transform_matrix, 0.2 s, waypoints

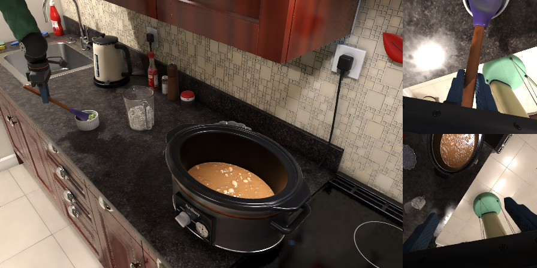R 796 158 1593, 0 0 -100, 0 -100 0, 110. L 291 624 1051, -4 -2 -100, 21 -98 1, 19. Camera 923 -483 1670, -3 82 -57, 100 4 1
right matrix: 1.000 -0.001 -0.003 0.796 -0.001 -1.000 -0.002 0.158 -0.003 0.002 -1.000 1.593; gripper: 0.110
left matrix: 0.976 0.215 -0.039 0.291 0.214 -0.977 -0.019 0.624 -0.042 0.010 -0.999 1.051; gripper: 0.019

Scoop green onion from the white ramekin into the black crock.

right matrix: 1.000 -0.001 -0.002 0.797 -0.001 -1.000 -0.002 0.158 -0.002 0.002 -1.000 1.594
left matrix: 0.975 0.214 0.067 0.282 0.214 -0.977 0.006 0.622 0.067 0.009 -0.998 1.039; gripper: 0.000
